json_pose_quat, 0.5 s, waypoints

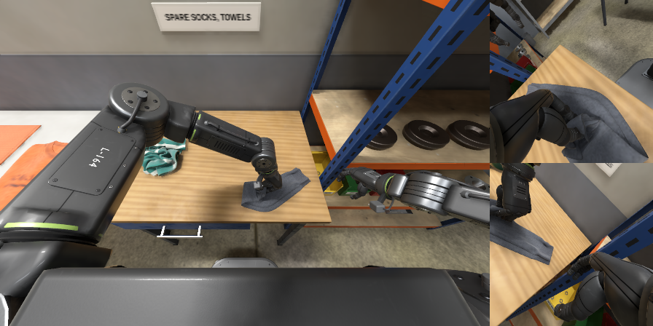R 361 -331 928, 5 1 -100, 96 26 5, 50, tips 12 8 104, 20 71 105, 6 71 105, -9 34 56, -18 33 50. L 389 -74 851, 2 38 -93, 6 92 38, 1, tips 13 -26 106, 20 -39 104, 6 -39 105, -8 -36 47, -18 -35 43. Base. Head 0 55. Camera 125 -2 1405, 57 0 -82, 0 -100 0
{"right": {"position": [0.361, -0.331, 0.928], "rotation": [0.017, 0.608, 0.793, 0.020], "gripper": 0.050, "thumb": [0.012, 0.008, 0.104], "index": [0.020, 0.071, 0.105], "middle": [0.006, 0.071, 0.105], "ring": [-0.009, 0.034, 0.056], "little": [-0.018, 0.033, 0.050]}, "left": {"position": [0.389, -0.074, 0.851], "rotation": [0.003, 0.029, 0.981, 0.193], "gripper": 0.001, "thumb": [0.013, -0.026, 0.106], "index": [0.020, -0.039, 0.104], "middle": [0.006, -0.039, 0.105], "ring": [-0.008, -0.036, 0.047], "little": [-0.018, -0.035, 0.043]}, "base": [0.000, 0.000, 0.000], "head": [0.000, 0.960]}

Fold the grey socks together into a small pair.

{"right": {"middle": [0.005, 0.071, 0.105]}, "left": {"position": [0.389, -0.075, 0.851], "rotation": [0.003, 0.029, 0.981, 0.194], "gripper": 0.029, "thumb": [0.013, -0.018, 0.104], "index": [0.019, -0.061, 0.104], "middle": [0.005, -0.060, 0.105], "ring": [-0.008, -0.034, 0.054], "little": [-0.018, -0.033, 0.050]}, "head": [-0.003, 0.959]}
